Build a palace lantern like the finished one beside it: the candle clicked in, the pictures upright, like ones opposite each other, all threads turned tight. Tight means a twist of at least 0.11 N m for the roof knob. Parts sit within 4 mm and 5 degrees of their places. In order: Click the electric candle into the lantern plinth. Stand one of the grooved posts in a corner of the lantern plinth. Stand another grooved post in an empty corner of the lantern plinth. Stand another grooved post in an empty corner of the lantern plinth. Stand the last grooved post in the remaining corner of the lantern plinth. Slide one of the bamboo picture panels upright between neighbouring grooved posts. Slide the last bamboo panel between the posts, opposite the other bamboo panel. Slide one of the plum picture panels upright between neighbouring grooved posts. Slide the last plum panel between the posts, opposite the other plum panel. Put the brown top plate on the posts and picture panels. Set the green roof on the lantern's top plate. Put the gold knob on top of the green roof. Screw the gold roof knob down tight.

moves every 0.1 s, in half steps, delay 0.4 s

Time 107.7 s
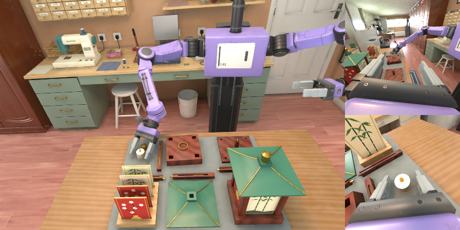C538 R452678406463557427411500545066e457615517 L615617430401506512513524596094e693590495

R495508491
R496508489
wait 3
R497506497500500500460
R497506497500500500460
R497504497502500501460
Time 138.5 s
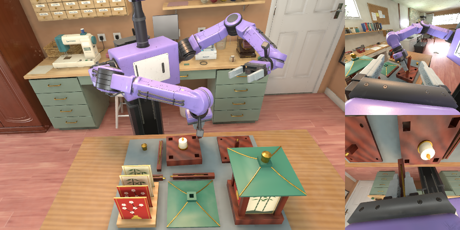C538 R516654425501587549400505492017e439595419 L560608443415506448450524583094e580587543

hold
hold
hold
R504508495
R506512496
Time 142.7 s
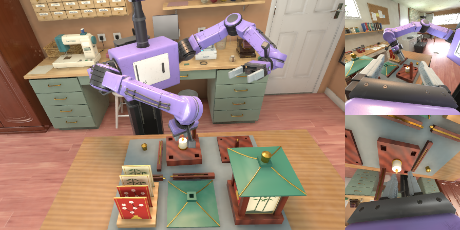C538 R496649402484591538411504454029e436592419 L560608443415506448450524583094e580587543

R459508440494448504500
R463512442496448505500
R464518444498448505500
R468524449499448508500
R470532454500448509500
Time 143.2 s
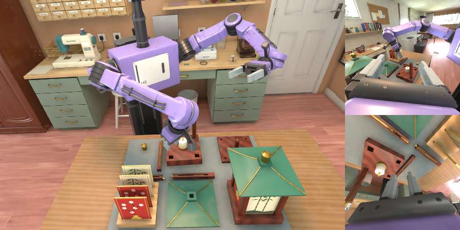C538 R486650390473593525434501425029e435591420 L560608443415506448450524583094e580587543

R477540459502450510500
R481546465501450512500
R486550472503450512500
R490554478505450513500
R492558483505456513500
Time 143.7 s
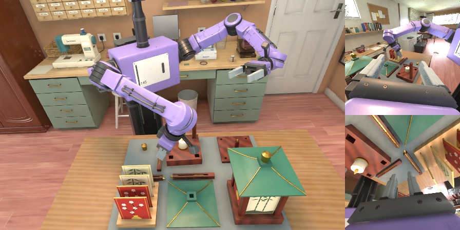C538 R480654383462591514463499407029e436591420 L560608443415506448450524583094e580587543

R495560487505462513500
R496558489504472511500
R496552489502482505500
R497538492501490503500
hold
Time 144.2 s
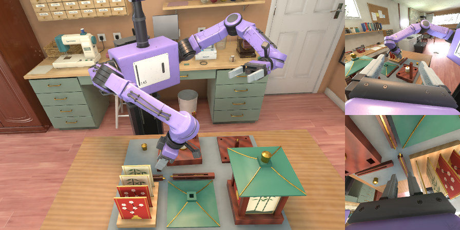C538 R477664380452588503492499400029e439595419 L560608443415506448450524583094e580587543

hold
hold
hold
R503514493502502501495
R499526493
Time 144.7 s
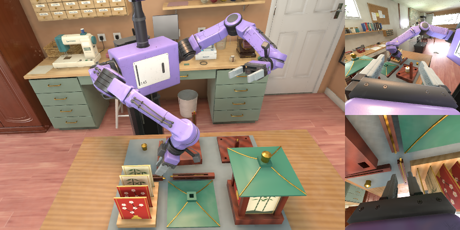C538 R476670380450587500499500400029e439597419 L560608443415506448450524583094e580587543

R496542494
R494550493
R494554495
R494552493
R494544493
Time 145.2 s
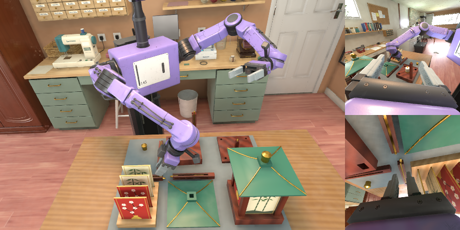C538 R475673380450587501498500400024e439599418 L560608443415506448450524583094e580587543

R496534494e478478495
R499522493e479472497
Re479470497
R503508493
hold
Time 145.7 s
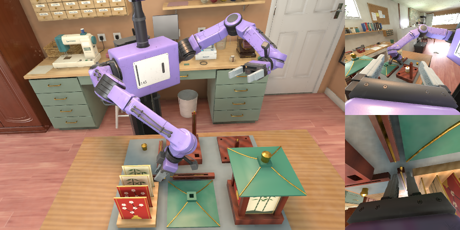C538 R474681380450587501498500400024e438603417 L560608443415506448450524583094e580587543

hold
R503504493499500502476
hold
hold
hold
hold
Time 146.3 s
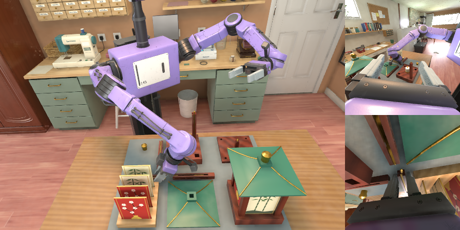C538 R473682380450587501498500400017e439603417 L560608443415506448450524583094e580587543

hold
R505498494
R505486494
R507468494502500496500
R508450497501500492500
R512438499502500481500
R519432502502500470500
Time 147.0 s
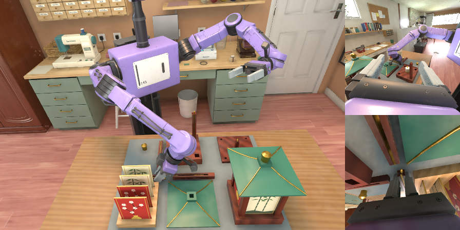C538 R474681380450587501498500400017e439602417 L560608443415506448450524583094e580587543

R526430505500500461500
R532428508502500452500
R535428509501500450500
R539428511501500448500
R541428512501498448500
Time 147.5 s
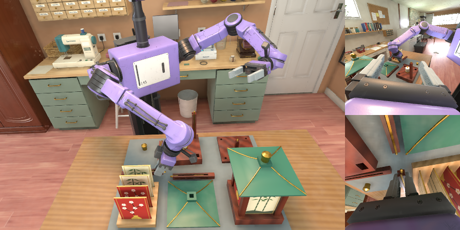C538 R475670381461592501498501400017e431594416 L560608443415506448450524583094e580587543

R543430512502498446500
R544430515502498446500
R544428515500500445500
R545428516500500445500
R547428517500500445500
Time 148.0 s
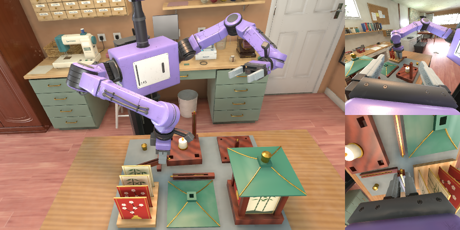C538 R482656384494600501500501400017e414588415 L560608443415506448450524583094e580587543

R550430520502498446500
R554432522502498446500
R557436525502498446500
R560440527500500445500
R563450530500498445500
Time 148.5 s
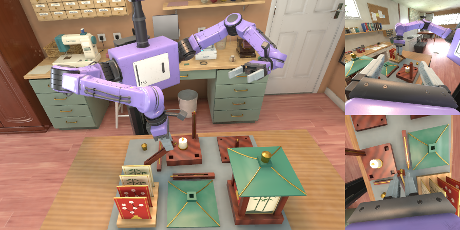C538 R490642388529596501500501400017e400589415 L560608443415506448450524583094e580587543

R567460532500498445500
R570476536502498446500
R570494536502498446500
R564514533501498448500
R556532527502500452500
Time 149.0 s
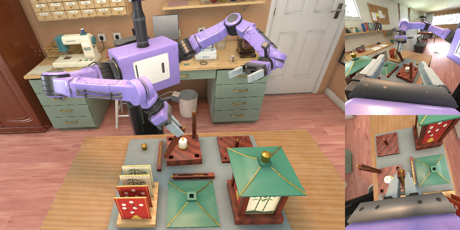C538 R503631395563578502502500400017e391594415 L560608443415506448450524583094e580587543

R541542521500500461500
R527544512501500472500
R517538506499500482500
hold
hold
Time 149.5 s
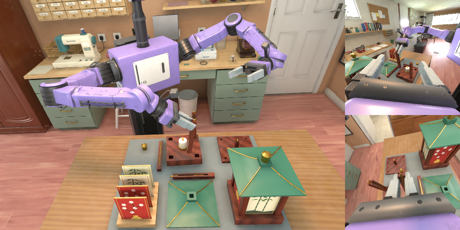C538 R513633400583556502503500400017e388603413 L560608443415506448450524583094e580587543

hold
R501504494
hold
hold
hold
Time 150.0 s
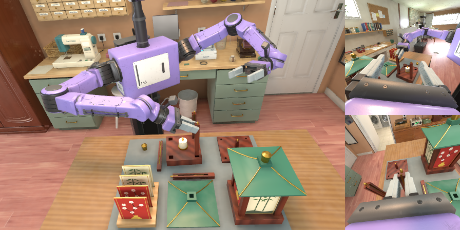C538 R515637402587550502502500400017e387607412 L560608443415506448450524583094e580587543

hold
R501502492
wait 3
R502506495502498501500
R502510495
R502512495
R502514495
R502516495
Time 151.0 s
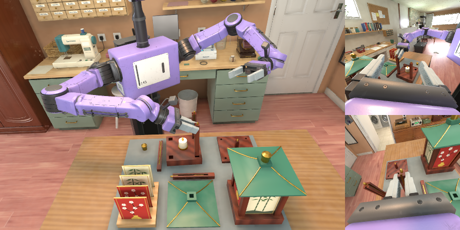C538 R515637402587550502503500400017e387607412 L560608443415506448450524583094e580587543

R502520495
R501526494
R501534494
R501538494
R501536494
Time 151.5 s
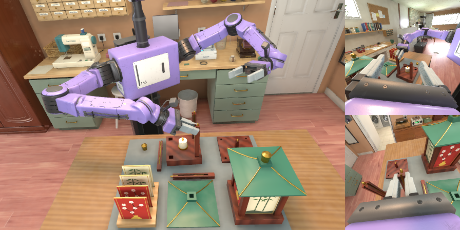C538 R515640402587550503503500400017e388608412 L560608443415506448450524583094e580587543

R501526494
hold
hold
R501506494
hold
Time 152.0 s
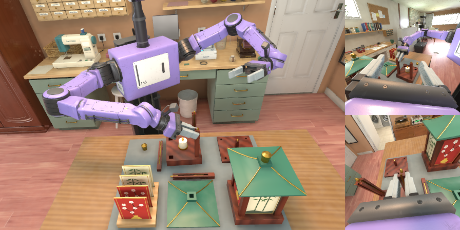C538 R515645402587550503503500400017e388610412 L560608443415506448450524583094e580587543

hold
R501506492500500500512
hold
hold
hold
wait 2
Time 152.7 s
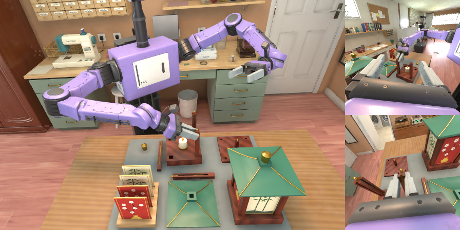C538 R515646402587550503503500400029e388611412 L560608443415506448450524583094e580587543

R496496494
R485488493
R471478491501500503500
R457470488500500504500
R450480480501500513500
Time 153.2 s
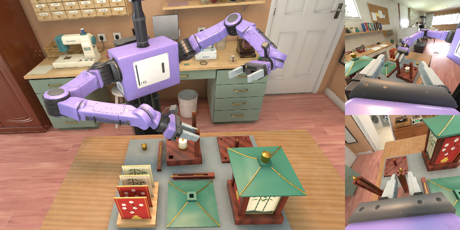C538 R515646402587550503503500400029e388611412 L560608443415506448450524583094e580587543

R448500470500502524500
R453526459501502538500
R457548448501502547500
R460562443500502553500
R460568438500504555500
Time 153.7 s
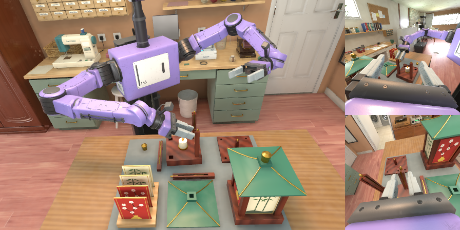C538 R507642400584554502503500400029e382609414 L560608443415506448450524583094e580587543

R460570438499504556500
R457572439499504556500
R461572441498504554500
R465572447498504548500
R474570455500504539500
